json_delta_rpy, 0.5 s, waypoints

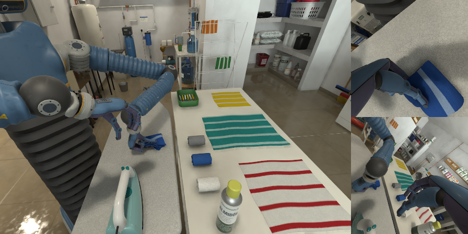R 601 99 1181, 2 24 -97, 9 97 24, 37, tips 15 16 144, 23 67 142, 6 68 142, -10 68 138. L 463 280 892, 29 55 -78, 43 66 62, 24, tips 21 4 142, 17 -33 138, 7 -37 65, -9 -36 58. Camera 1014 -113 1514, -55 62 -55, 76 65 -3

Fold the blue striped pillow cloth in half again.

{"right": {"position": {"x": -0.2, "y": 0.0, "z": 0.1}, "thumb": {"thumb_x": -0.4, "thumb_y": -1.5, "thumb_z": -0.3}, "index": {"index_x": 0.0, "index_y": -0.6, "index_z": -0.1}, "middle": {"middle_x": 0.0, "middle_y": -0.5, "middle_z": -0.1}, "ring": {"ring_x": 0.0, "ring_y": -0.8, "ring_z": 0.1}}, "left": {"position": {"x": 0.5, "y": 0.3, "z": 4.2}, "rotation": {"roll": 3.2, "pitch": -2.3, "yaw": -0.1}, "grip": 0.20, "thumb": {"thumb_x": -2.3, "thumb_y": 0.1, "thumb_z": 0.0}, "index": {"index_x": 0.0, "index_y": 0.2, "index_z": -0.3}, "middle": {"middle_x": 0.2, "middle_y": -0.2, "middle_z": 0.5}, "ring": {"ring_x": 0.0, "ring_y": 0.0, "ring_z": -0.1}}}
